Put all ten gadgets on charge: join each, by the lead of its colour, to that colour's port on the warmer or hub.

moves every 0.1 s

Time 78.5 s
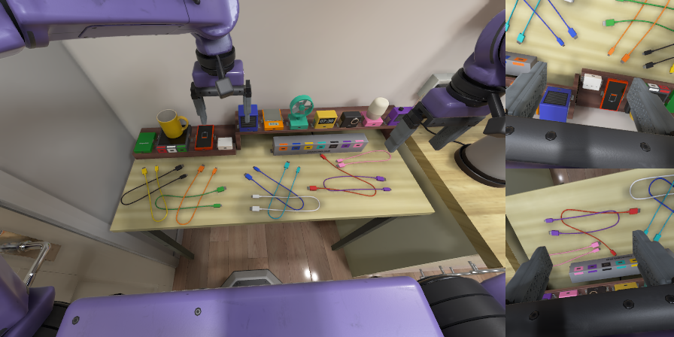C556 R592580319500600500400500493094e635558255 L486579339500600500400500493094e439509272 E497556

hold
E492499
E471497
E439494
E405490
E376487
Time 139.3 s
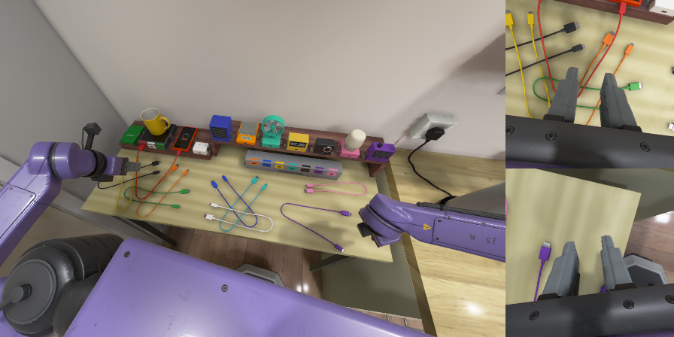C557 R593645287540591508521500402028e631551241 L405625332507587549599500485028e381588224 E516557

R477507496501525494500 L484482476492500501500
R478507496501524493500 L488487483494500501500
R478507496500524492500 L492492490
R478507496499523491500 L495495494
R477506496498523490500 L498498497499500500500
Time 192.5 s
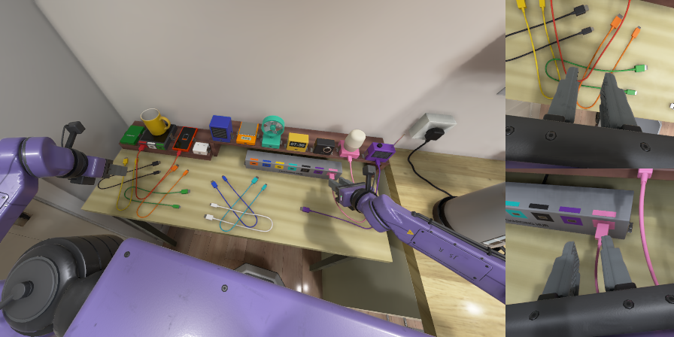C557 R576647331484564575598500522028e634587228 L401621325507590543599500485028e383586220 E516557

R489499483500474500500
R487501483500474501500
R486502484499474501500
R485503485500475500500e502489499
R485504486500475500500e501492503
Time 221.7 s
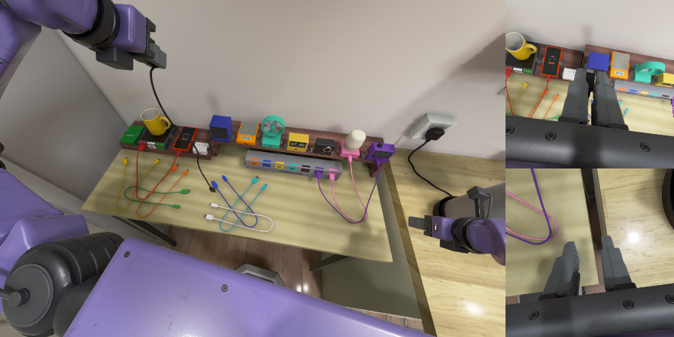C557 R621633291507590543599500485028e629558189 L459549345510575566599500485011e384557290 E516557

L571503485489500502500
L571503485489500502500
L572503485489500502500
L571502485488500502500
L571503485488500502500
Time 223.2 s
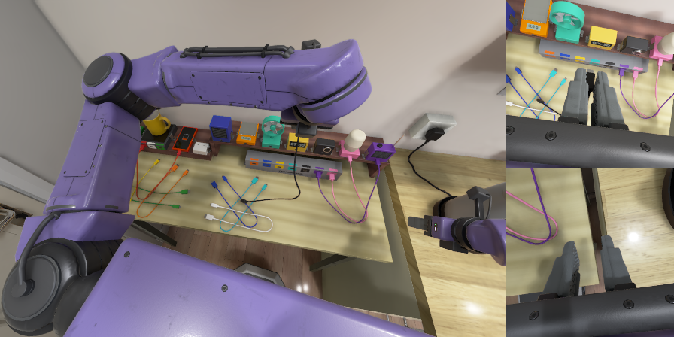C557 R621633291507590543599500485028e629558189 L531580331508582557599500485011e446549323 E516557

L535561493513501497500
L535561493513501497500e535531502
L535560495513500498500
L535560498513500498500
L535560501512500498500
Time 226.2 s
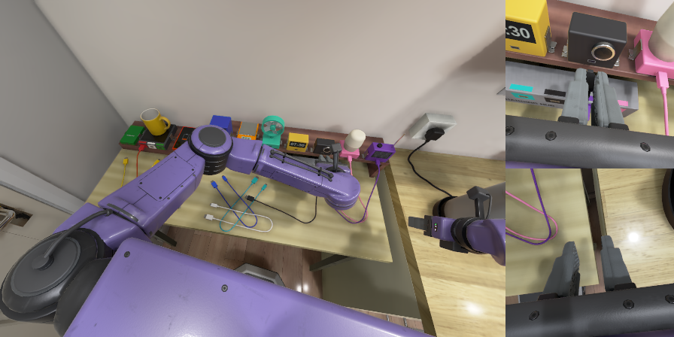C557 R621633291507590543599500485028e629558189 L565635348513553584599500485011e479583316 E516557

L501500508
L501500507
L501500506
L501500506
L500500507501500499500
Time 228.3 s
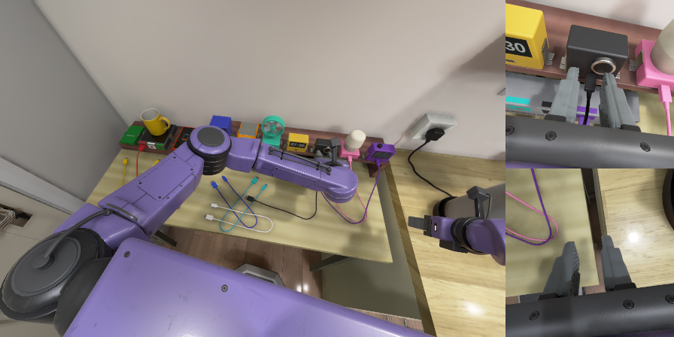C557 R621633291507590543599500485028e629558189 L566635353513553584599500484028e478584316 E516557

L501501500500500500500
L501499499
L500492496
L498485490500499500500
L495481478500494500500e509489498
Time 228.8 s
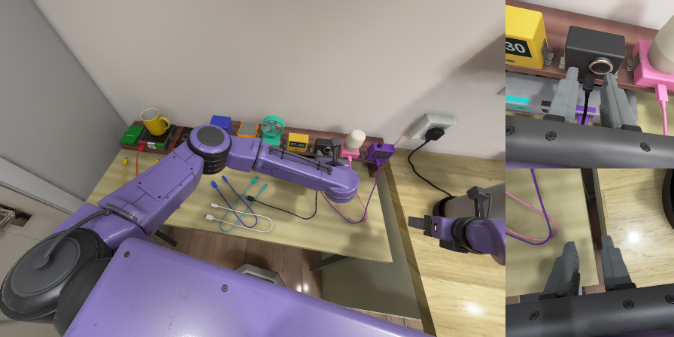C557 R621633291507590543599500485028e629558188 L566633352513553584599500485028e478583316 E516557

L493482466500488500500e518484493
L491488457499482500500
L488493453498479500500
L483499455496477500500
L478503459493477500500
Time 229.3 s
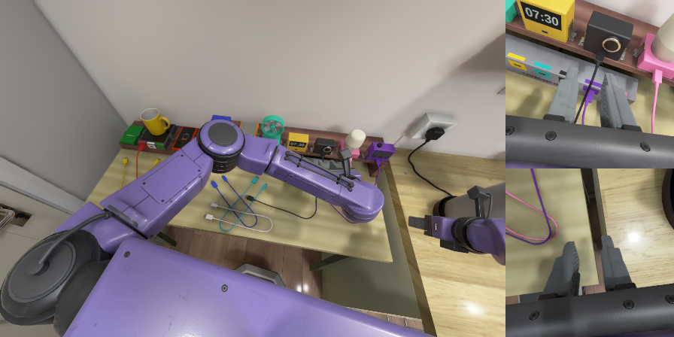C557 R621633291507590543599500485028e629558189 L562628336495555584600499507028e487576312 E516557

L472507466490478499500
L468510471488479498500
L465513477487479497500
L463515481486479496500
L460517485487479495500
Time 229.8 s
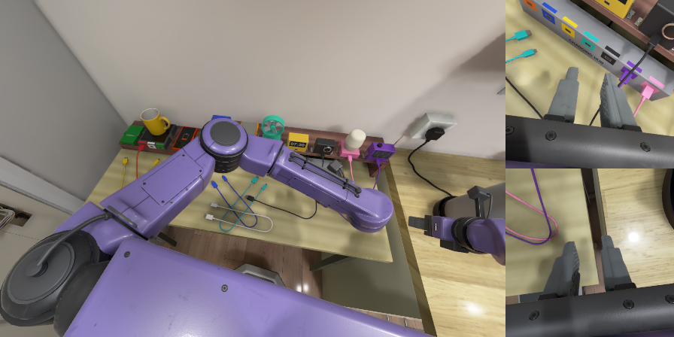C557 R621633291507590543599500485028e629558189 L550632324474567569594499535028e487575312 E516557

L457518489489478495500
L455519494491478496500
L453520498493477497500e471510514
L451521501496476498500e472505513
L450521503499476499500e472502512
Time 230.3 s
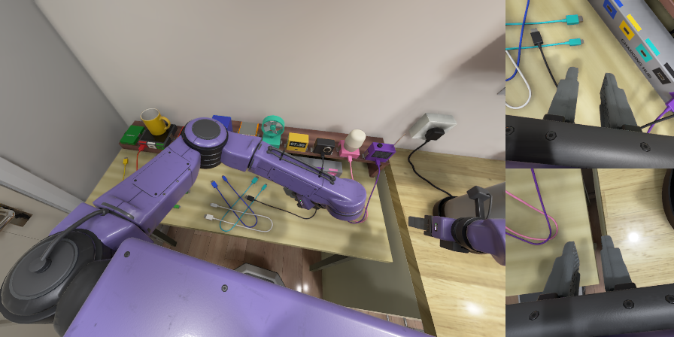C557 R621633291507590543599500485028e629558189 L532640321460577550578500562028e476579318 E516557

L450521503501476502500e476499510
L452520502503477504500e483498507
L455519500505478507500e492493504
L459517499507480509500e500493501
L466516498506482510500e504496499
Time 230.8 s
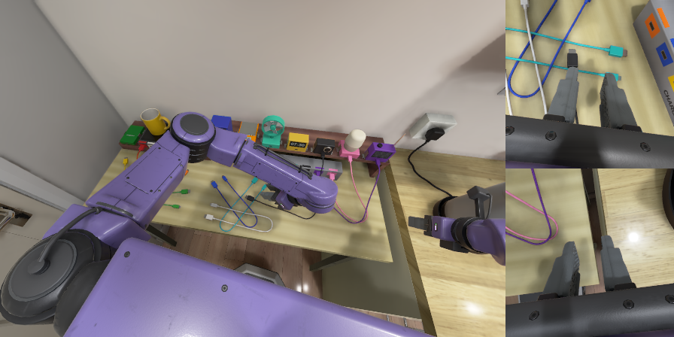C557 R621633291507590543599500485028e629558189 L513648322442572538555500584028e469578321 E516557

L473515498505485509520e505500498
L482514498503489506500
R500500500 L489513499502493504500
L495511499
L498508500500498501500
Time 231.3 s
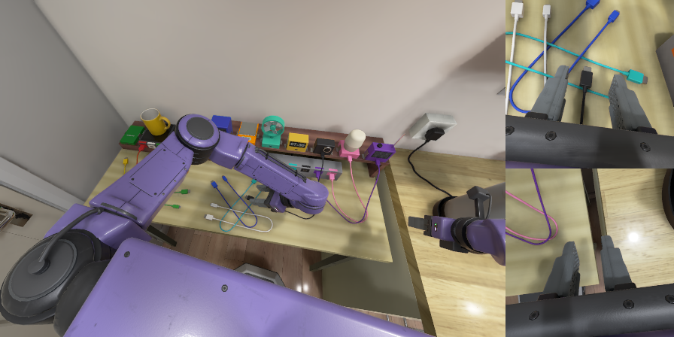C557 R621633291507590543599500485028e629558189 L505654321430564532541500591048e471580320 E516557

hold
hold
hold
hold
L494504502500501500476
L489508505
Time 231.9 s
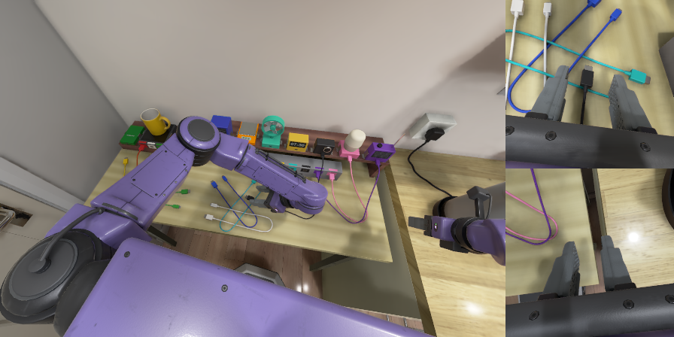C557 R621633291507590543599500485028e629558189 L505655321430564531541500591043e471581320 E516557

L484515507500502500500
L483519508
L487520505
L492518504
L497513501
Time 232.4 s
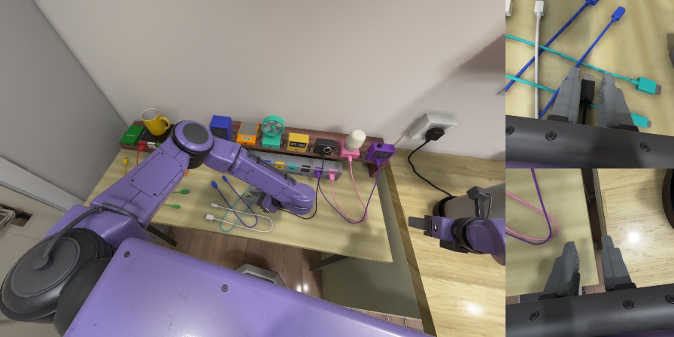C557 R621633291507590543599500485028e629558188 L499662324431564532542500591024e466585321 E516557

L500508500
L501505499
L502503499
L503501498
L505500498
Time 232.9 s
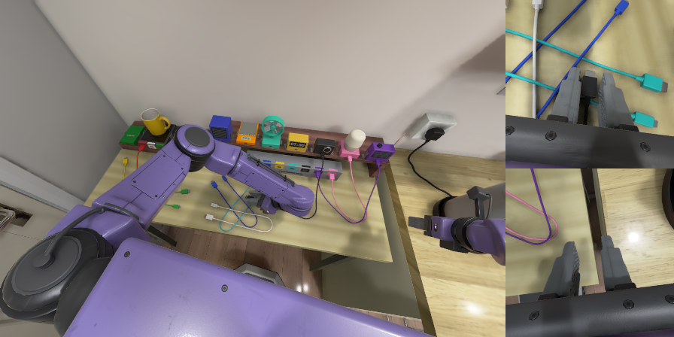C557 R621633291507590543599500485028e629558189 L500665324431564532542500591024e467587320 E516557

L504500498
hold
hold
L500501500500500500476
hold
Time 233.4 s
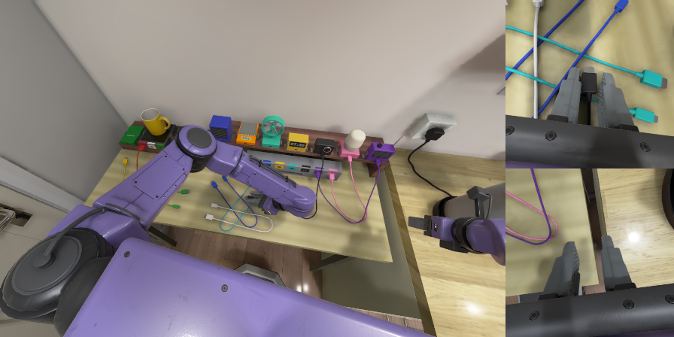C557 R621633291507590543599500485028e629558189 L501665323431564532542500591017e468587320 E516557

hold
hold
hold
hold
L500492500500501499500
L500483500500503499500
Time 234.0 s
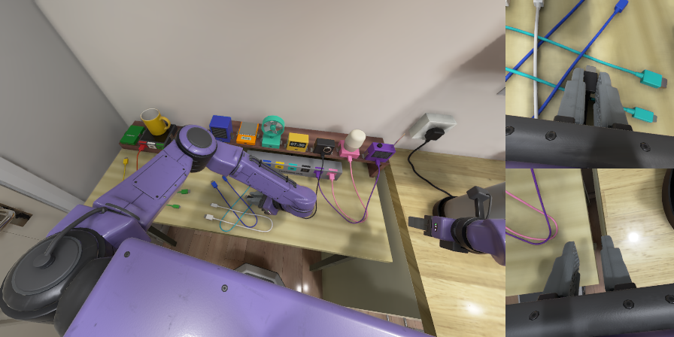C557 R621633291507590543599500485028e629558189 L501664323431564533543500590016e468587320 E516557

L502474501500508500500
L505469502500513500500
L511466503500518501500
L518465504500521501500
L524465505501523501500
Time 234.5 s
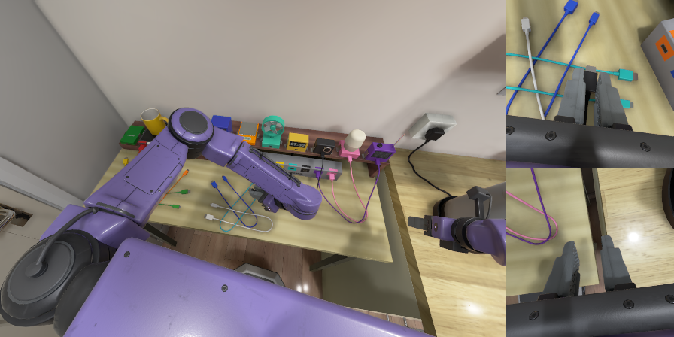C557 R621633291507590543599500485028e629558189 L505651324439564547561500579016e468576322 E516557

L528466506501523501500
L531469507501523501500
L533472507501523501500
L536477508501523501500
L539483508501524501500
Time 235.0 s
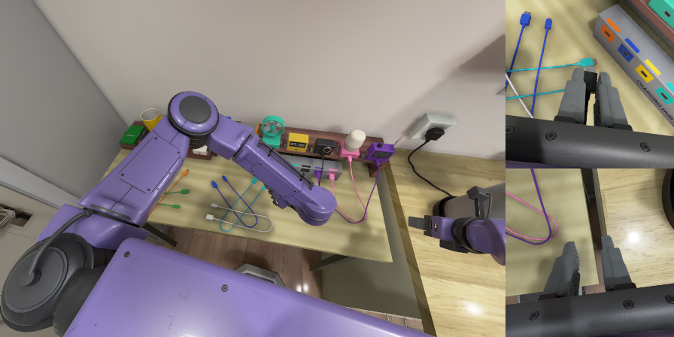C557 R621633291507590543599500485028e629558189 L518639327457563565583500555016e473565320 E516557

L541490508501524501500
L543496508502524500500
L543502508502523500500
L543507508502523500500
L541513508501523500500
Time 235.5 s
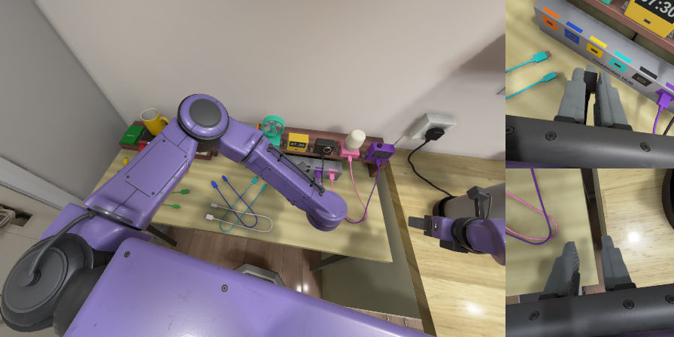C557 R621633291507590543599500485028e629558189 L535639331480561577597500526016e478565318 E516557

L539519508501524500500
L537524508501524500500
L535528508501524499500
L530528510501521499500
L523528511500517499500
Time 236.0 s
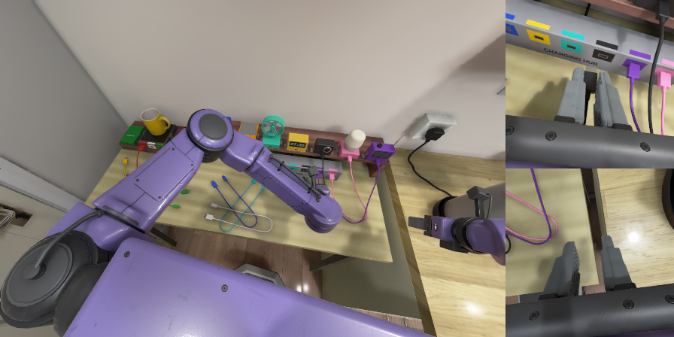C557 R621633291507590543599500485028e629558189 L550648335505560580600500494016e479573317 E516557

L514523512500512500500
L507518511500508500500
L502512509
L500507506
hold
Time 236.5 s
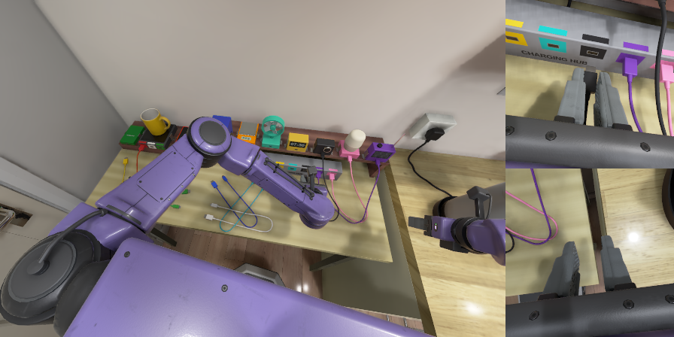C557 R621633291507590543599500485028e629558189 L552654338512560579599500485016e477579318 E516557

hold
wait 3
L500500503
L501500506
L502501508
L502501509
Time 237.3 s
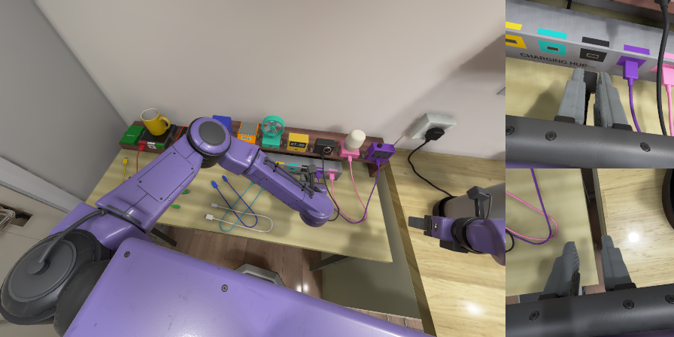C557 R621633291507590543599500485028e629558189 L553655340512560579599500485016e477579318 E516557

L501501508
L501500508
L501500506
L501500506
L501500506
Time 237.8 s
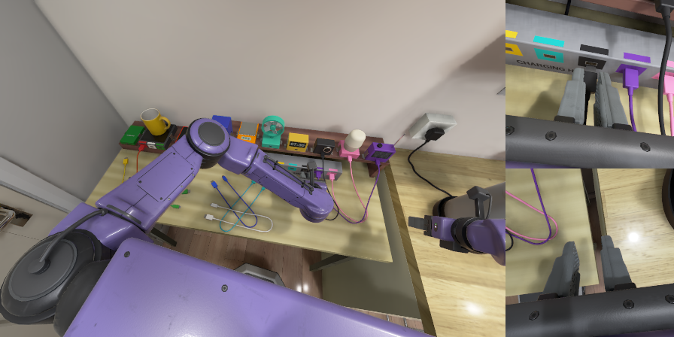C557 R621633291507590543599500485028e629558189 L553655343512560579599500485016e476580318 E516557

L501500508501500499500
L501499511
L502500515502500499500
L502500518
L503500521503500500500
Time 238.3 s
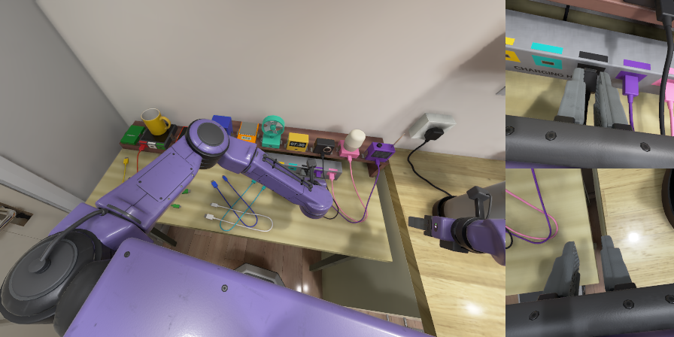C556 R621633291507590543599500485028e629558190 L554655346512559580599500485016e476581319 E516557

L503500521505500499500
L503500518507500499500
hold
hold
hold
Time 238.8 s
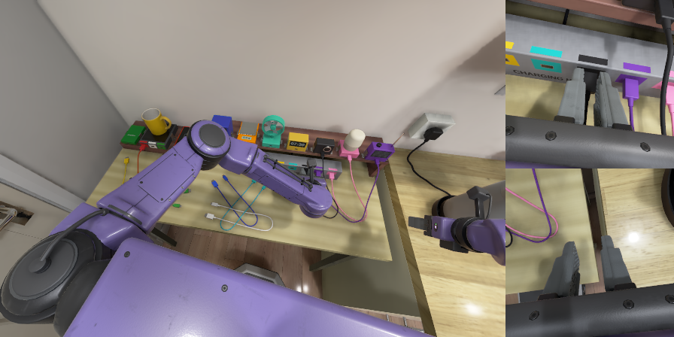C556 R621633292507590543599500485028e630558190 L554655348512557581599500485016e477581319 E516557

hold
L501500509500500499500
L500499502497500500500
L499499500497500500500
L500500500498500500512
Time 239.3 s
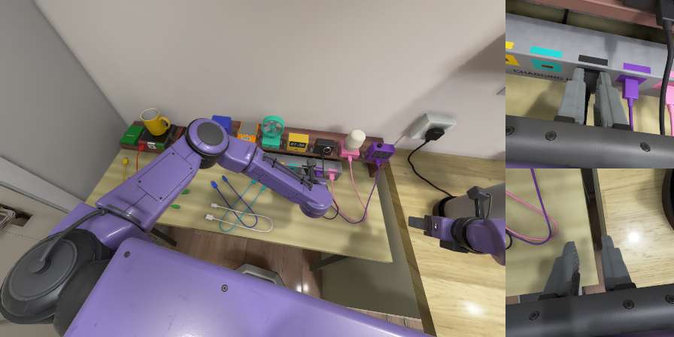C557 R621633291507590543599500485028e629558188 L554655346512560579599500485016e476580318 E516557

hold
L500500500
hold
L499498499
L499492496
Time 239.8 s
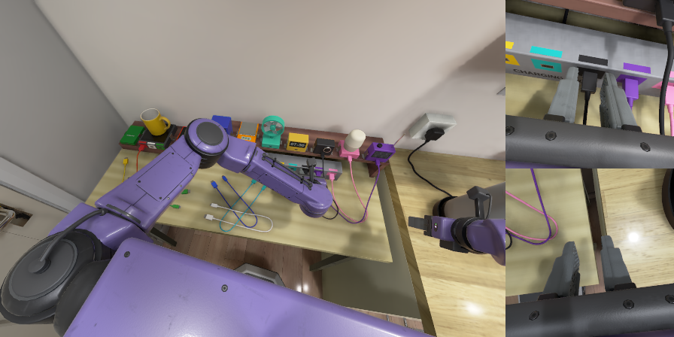C557 R621633291507590543599500485028e629558189 L554655346512560579599500485028e475580318 E516557

L497484490
L494478478500499500500
L486477468500498500500
L469482470500496500500
L450489479500495500500
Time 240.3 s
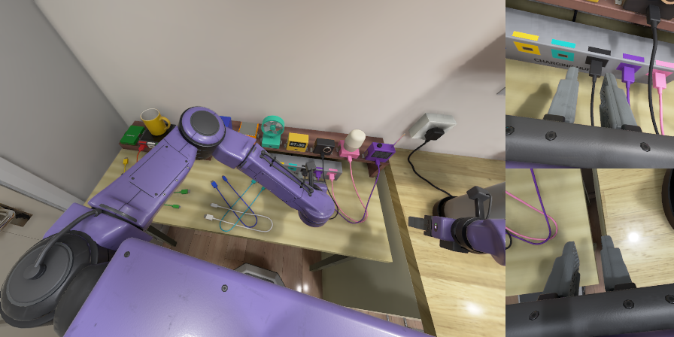C557 R621633291507590543599500485028e629558189 L548647337511560579599499487028e474574320 E516557

L435496492499494501500
L428500501499495501500
L425502505499495501500
L426502507499495500500
L426502506499494500500
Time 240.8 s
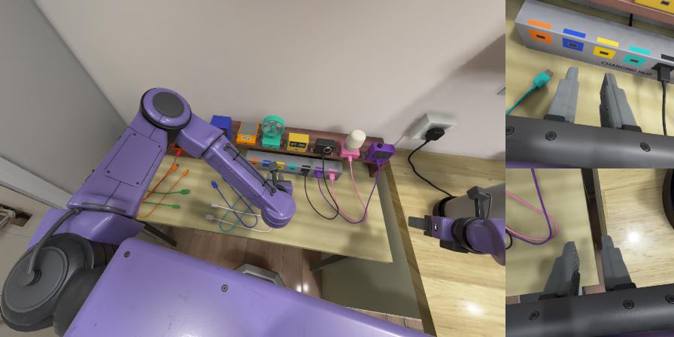C557 R621633291507590543599500485028e629558188 L520646337506561579600499493028e457567324 E516557

L426502507499494500500
L426502508499495500500
L426502508499495501500e440485495
L427501509500495501500
L427501510500495501500
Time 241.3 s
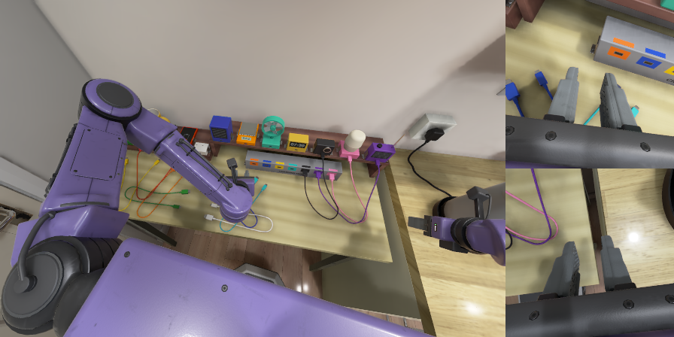C557 R621634291507590543599500485028e629558189 L490647340500561579600500500028e433561324 E516557

L428500511500495500500
L428500511499495500500
L428500511499494500500
L427500511499494500500
L427500511499495500500
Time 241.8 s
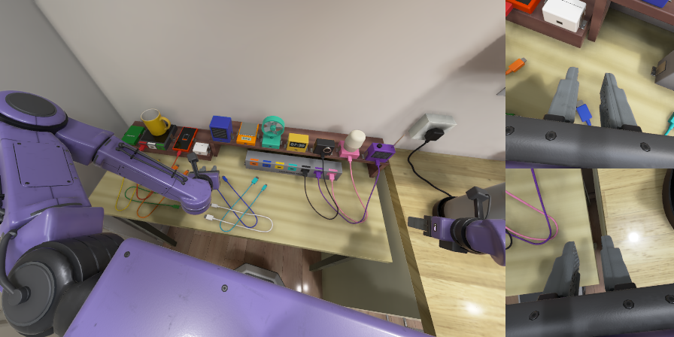C557 R621634291507590543599500485028e629558189 L460647344495562578600500507028e403558310 E516557

L429500510500495500500e428511426
L438501508500496500500e448504436
L447501506500496500500e474487458
L451501507499497500500e495466479
L444501510499496500500e512448495
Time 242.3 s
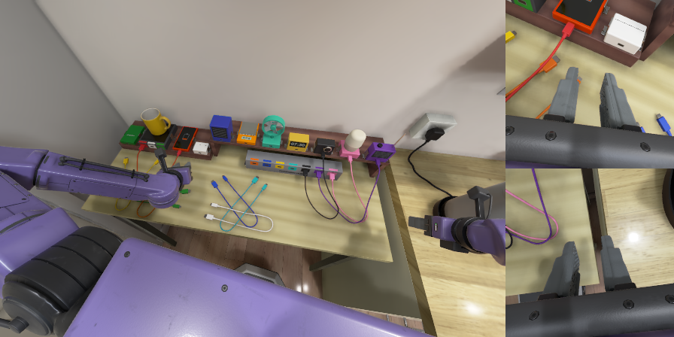C557 R621633291507590543599500485028e629558189 L436647348492563578599499511028e384556288 E516557

L435501512499495501500e523441503
L428502512499494501500e529445508
L426502513499494501500e528457509
L427503514499494500500e517473503
L428504515499495500500e504487495
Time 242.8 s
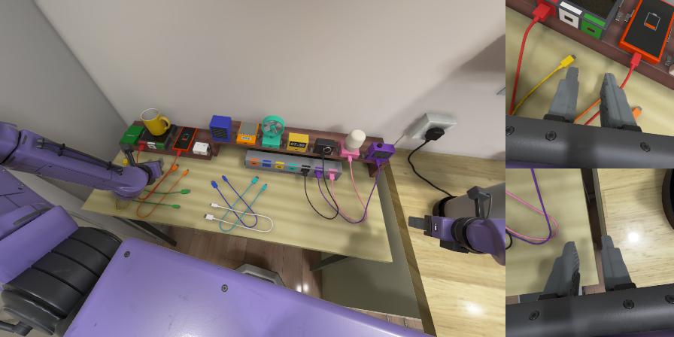C557 R621633291507590543599500485028e629558189 L408648353486563576598500518028e393536290 E516557

L428504514499495500500e494498489
L428505514499495500500e489504487
L428505514499495500500e487509487
L430506513499495500500e486513488
L438507512499495500500e488514492
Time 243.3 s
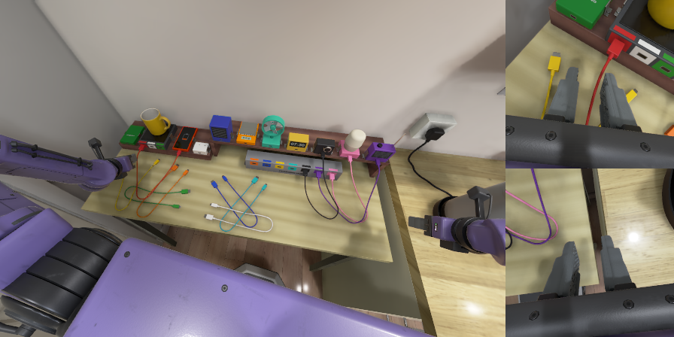C557 R621633291507590543599500485028e629558189 L379650359482564574597499525028e389537285 E516557

L450508510500496500520e492514499
L466510506e495513503
L479511503500498501500e496512504
L490509502e497509503
L496506501
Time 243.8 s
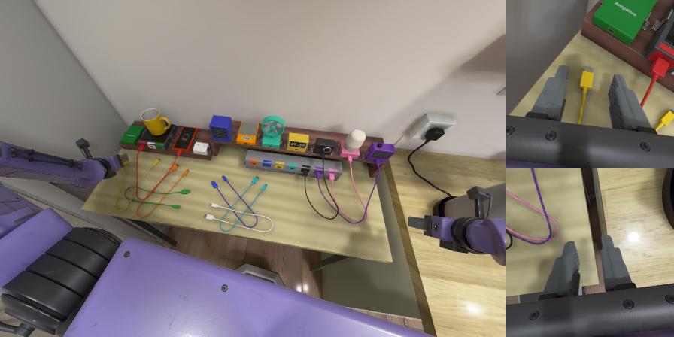C557 R621633291507590543599500485028e629558189 L367655361479565573596500528048e386543285 E516557

hold
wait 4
L501501499
hold
hold
hold
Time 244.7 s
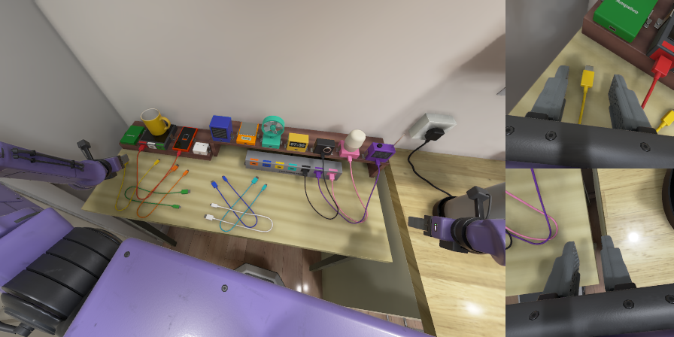C557 R621633291507590543599500485028e629558189 L367655361478564573596500528048e386544285 E516557

L500504504500501500493
L499508508500502500500
L497514511
L497517511500502500500
L497518508
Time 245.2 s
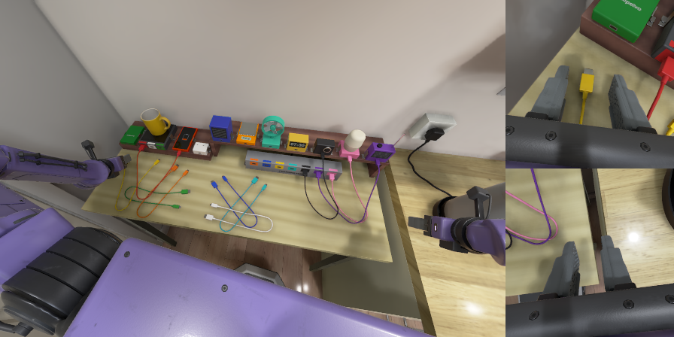C557 R621633291507590543599500485028e629558189 L366660364480565574597500526048e384549285 E516557

L499517505
L499514502500501500500
L500510500
L500506500
L501504500
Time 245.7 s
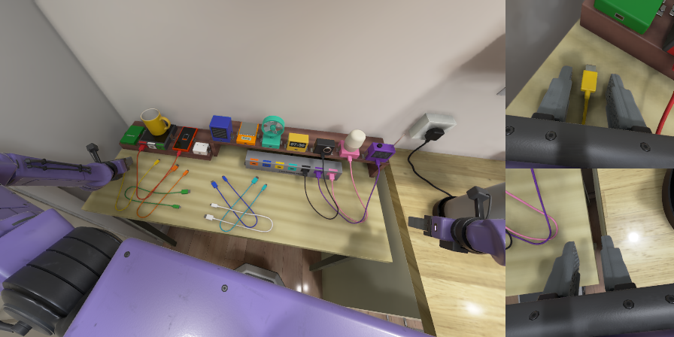C557 R621633291507590543599500485028e629558189 L366665365481565574597500525041e382556284 E516557

hold
hold
hold
hold
L500501500500500500460
hold
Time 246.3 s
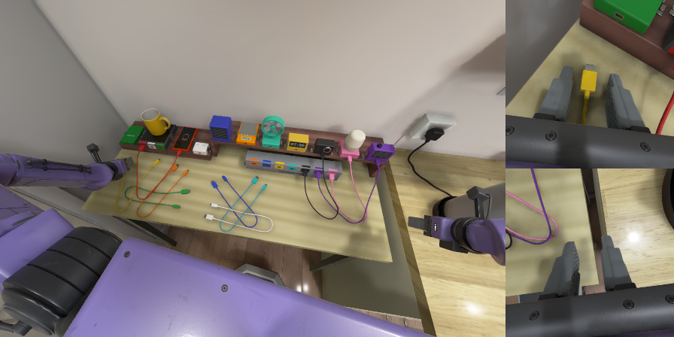C557 R621633291507590543599500485028e629558189 L366665365481564574597500525024e381556284 E516557

hold
hold
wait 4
L500496507497500499500
L501490515493500498500
L503479523488500497500
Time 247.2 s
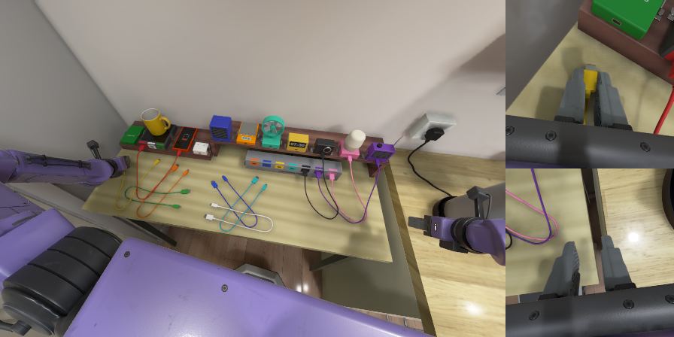C557 R621633291507590543599500485028e629558189 L366663367482568571597500525016e382555285 E516557

L506469525484501496500
L510455518480503496500
L511444508478506495500e535446513
L511436498477507495500e540442508
L512431492477508495500e545445506
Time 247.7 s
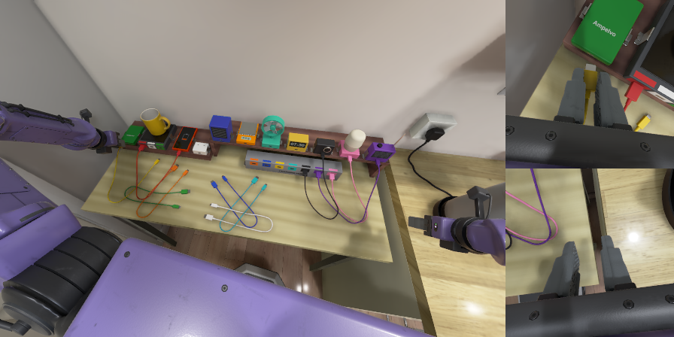C557 R621633291507590543599500485028e629558189 L369644372490586550598500519016e394537291 E516557

L512430488478509496500e551449507
L512430485480509497500e553455506
L512430484486509498500e551458499
L513429483493508499500e546460490
L513430480502508500500e540459475
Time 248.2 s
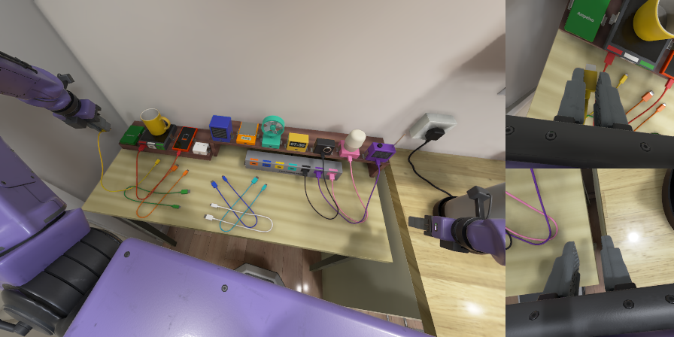C557 R621633291507590543599500485028e629558188 L375615366498595532600500507016e414517292 E516557

L512431477510507500500e534460461
L512432475517507500500e530462450
L512432473521506500500e536466451
L512433473523506499500e547472460
L511432473524506499500e555479470
